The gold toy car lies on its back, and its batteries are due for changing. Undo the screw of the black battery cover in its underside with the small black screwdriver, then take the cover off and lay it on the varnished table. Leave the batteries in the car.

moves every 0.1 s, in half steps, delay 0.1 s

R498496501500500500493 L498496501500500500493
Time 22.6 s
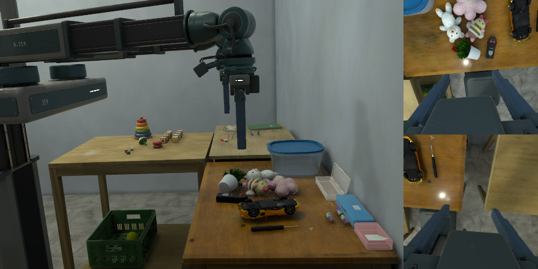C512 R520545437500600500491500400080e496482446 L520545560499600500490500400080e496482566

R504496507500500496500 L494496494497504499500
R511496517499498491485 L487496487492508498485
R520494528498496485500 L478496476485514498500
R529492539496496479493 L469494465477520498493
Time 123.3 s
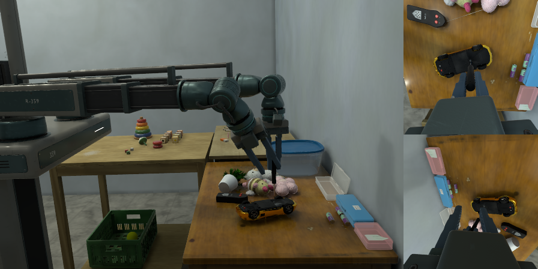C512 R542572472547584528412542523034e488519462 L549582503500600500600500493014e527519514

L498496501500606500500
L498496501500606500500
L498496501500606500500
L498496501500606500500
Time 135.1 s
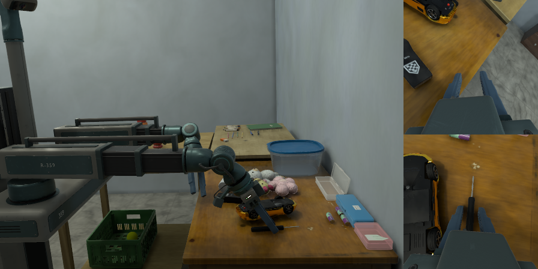C512 R545618479554584501502500400028e486565482 L491608526507568427427454450034e462565575

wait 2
R498494501 L498494501
R498482501e500486500 L498484501e499486498
R498466501e500470500 L497468499e499470498
R497452499e497460499 L497454499e498460501
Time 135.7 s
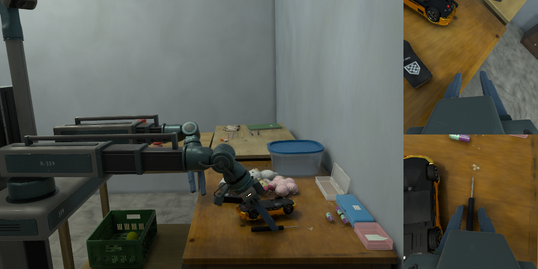C512 R545616479554584501502500400028e486564482 L491606526507568427427454450034e462564575

R497442499e493456500 L498444501e499456503
R498442501e493456500 L498442501e500456504
R498444501e496456500 L498444501e499456503
R498444501e497456499 L500446500e500456500
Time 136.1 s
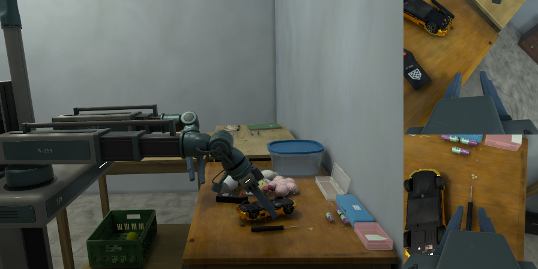C512 R545605479556583501502500400028e485554482 L491595526507567426427453450034e462554576

R498444501e497456499 L499446498e500456500
R498448501e500456500 L497450499e499456498
R498458501e507456500 L498460501e500456496
R497472499e507472500 L498476501e500472496
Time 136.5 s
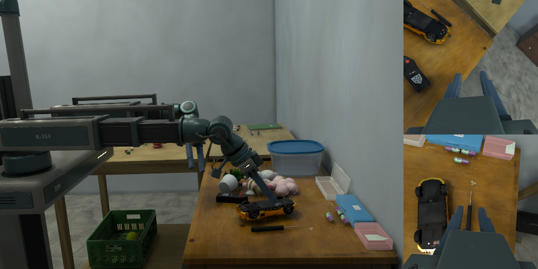C512 R545596479555583501502500400028e485544482 L491586526507568427427453450034e462544576

hold
hold
hold
hold
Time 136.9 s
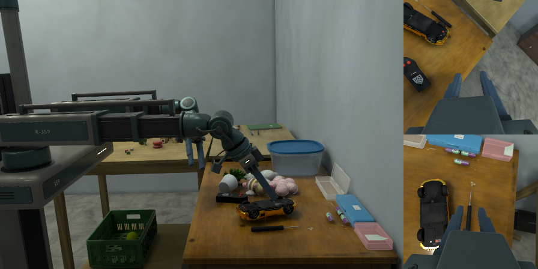C512 R545594479554584501502500400028e486541482 L491584526507569428427454450034e462541575

R499504510500498507500
R501512521499494514512
R501520532499490522500
R498522539498490527520
R496522543497490530500
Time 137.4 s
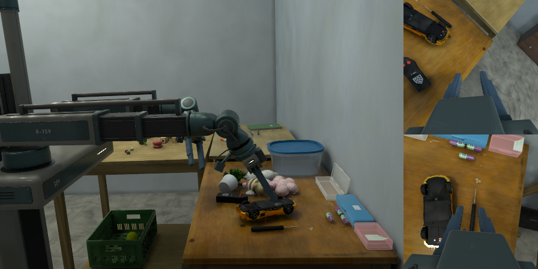C512 R545597483546589503506500400028e491541485 L491584526507569428427454450034e462541575

R495520541497488530516
R494516539497488530500
R492512540496490531506
R490508541496490531500
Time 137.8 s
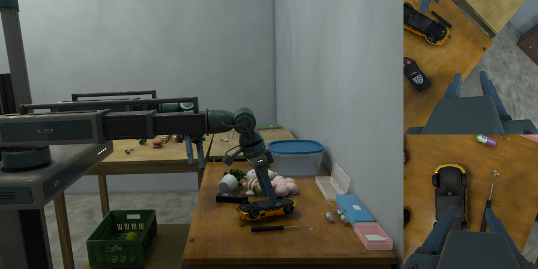C512 R545602492525597504515500401056e504541491 L491584526507569428427454450034e462541575

R490504537495490529500
R492500529496492524500
R494498520497496518500
R496496512
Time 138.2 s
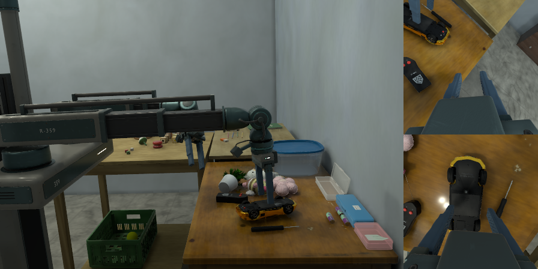C512 R543604500504600501521500402062e515541499 L491584526507569427427454450034e462541575

hold
hold
hold
R502496503
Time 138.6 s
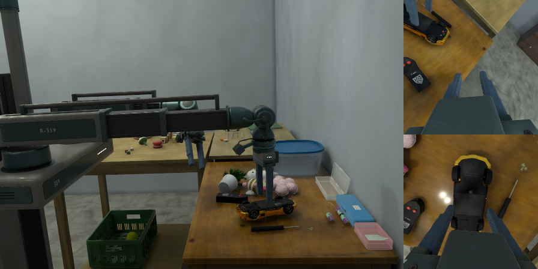C512 R542604501500600500522500402062e517541501 L491584526507569427427454450034e462541575

R502496508500498500500
R501496506
hold
R500496500
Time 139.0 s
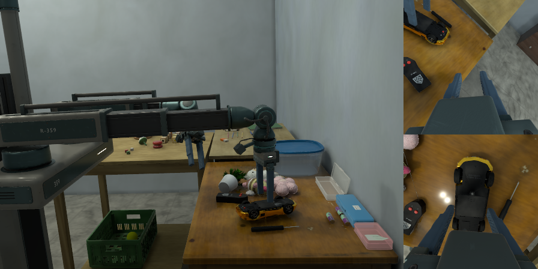C512 R543604502500600500523500403062e518541502 L491584526507569427427454450034e462541575

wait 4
R497498499
R497500499 L497500499
R498502501 L498502501
R498502501 L498504501
R498504501 L498504501
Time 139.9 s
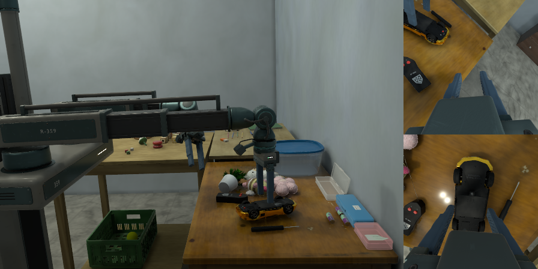C512 R543604502500600500523500403062e518541502 L491585526507568427427454450034e462541575

R500504500 L497506499
R500506500 L499506498
R497506499 L500506500
R497506499 L498506501
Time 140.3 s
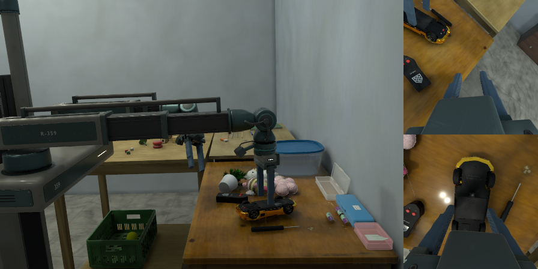C512 R543606502500600500523500403062e518543502 L491586525507568427427454450034e462543575

R498506501 L498506501
R498504501 L497506499
R498504501 L497506499
R499504498 L498504501
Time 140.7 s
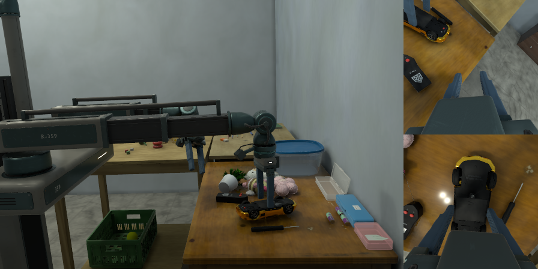C512 R543608503500600500523500403062e518545502 L491588526507568427427454450034e462545575

R500502500 L498504501
R498500501 L498502501
R498500501
R500496500 L500496500
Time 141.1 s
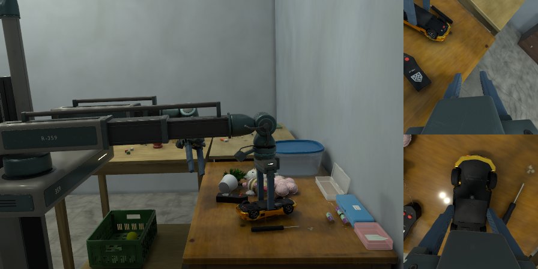C512 R543609502500600500523500403063e518546502 L491589526507569428427454450034e462546575

hold
hold
hold
hold
R497496499500500500460
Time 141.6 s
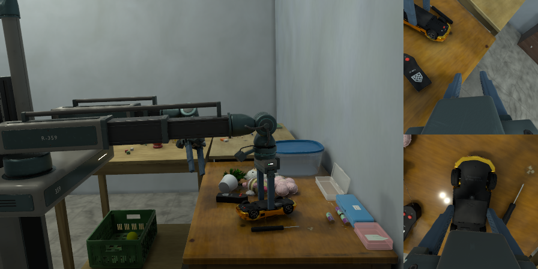C512 R543609502500600500523500403062e518546502 L491589526507568427427454450034e462546575

R497496499500500500460
R497496499500500500460
hold
R498498501500500500460
R498498501500500500490
R498498501500500500490
R498498501500500500490
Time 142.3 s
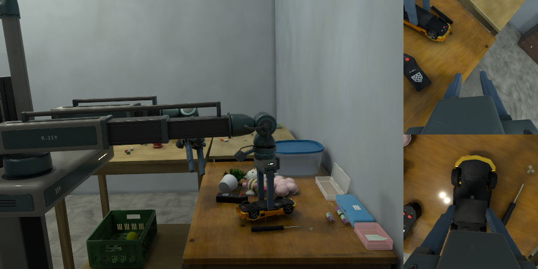C512 R543609502500600500523500403058e518546502 L491589526507568427427454450034e462546575

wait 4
L497498499
hold
L498500501
hold
hold
R500498500502500492500
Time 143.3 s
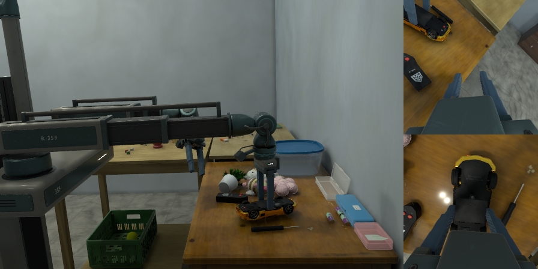C512 R543609502500600500523500403058e518546502 L491589526507569428427454450034e462546575

R500496500503500482500
R500496500505500478500
R497494499505500481500
R497494499502500487500
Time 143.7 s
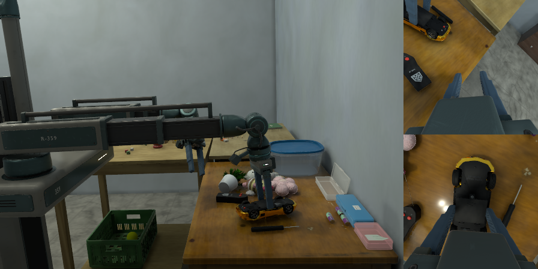C512 R543609502512599503523500403058e512546501 L491590526507568427427454450034e462546575

hold
hold
R500492500503500489500
R500488500505500481500
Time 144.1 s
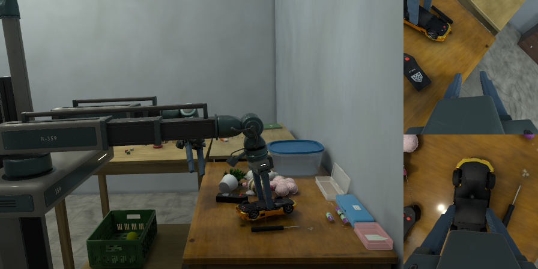C512 R543609502516599503523500403058e508547500 L491590526507568427427454450034e462547575

R501488502503500486500
R506492501
R508496502
R508496502500500500500
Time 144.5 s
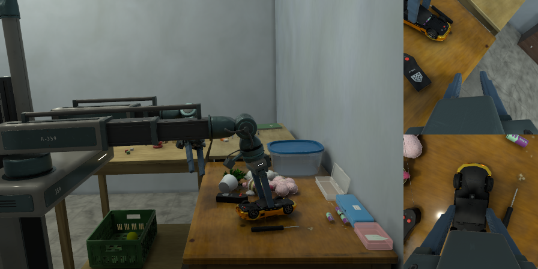C512 R544608503524597505523500403058e504547499 L491590526507568427427454450034e462547575

R507496503
R507496503
hold
R500496500
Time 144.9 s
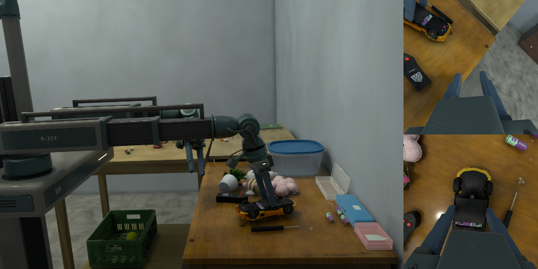C512 R546608503524597505523500403058e506547500 L491590526507568427427454450034e462547575

hold
hold
R500490500502500492500
R500484500503500482500
R486476497505500474500
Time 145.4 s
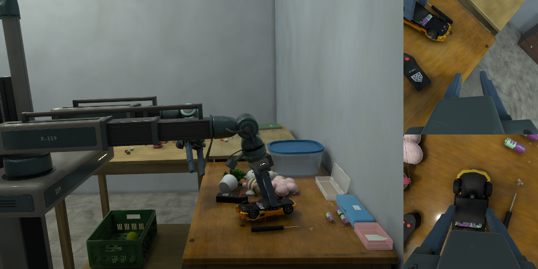C512 R547607503528596506523500403058e505547499 L491590526507568427427454450034e462547575

R467468492508500467500
R439464488505500466500
R414468487500502474500
R404480482495504484500
